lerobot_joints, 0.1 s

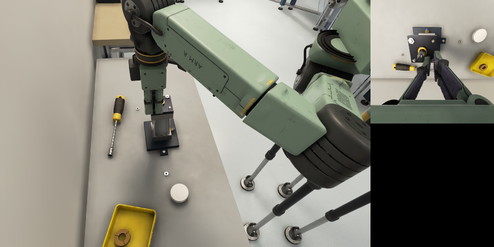R joints -72 107 74 105 70 100 125, 666 131 163, 0 0 -100, -31 95 0, 7. Torso joints 602. Base. Camera 575 513 584, 1 -63 -78, -99 -11 8
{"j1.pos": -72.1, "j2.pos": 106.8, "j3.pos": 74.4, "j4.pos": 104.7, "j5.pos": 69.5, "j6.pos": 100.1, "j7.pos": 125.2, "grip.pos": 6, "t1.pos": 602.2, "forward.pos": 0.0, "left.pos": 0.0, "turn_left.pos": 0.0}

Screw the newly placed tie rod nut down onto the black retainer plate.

{"j1.pos": -72.1, "j2.pos": 106.8, "j3.pos": 74.4, "j4.pos": 104.6, "j5.pos": 69.5, "j6.pos": 100.1, "j7.pos": 125.2, "grip.pos": 4, "t1.pos": 602.2, "forward.pos": -0.1, "left.pos": 0.0, "turn_left.pos": 0.0}
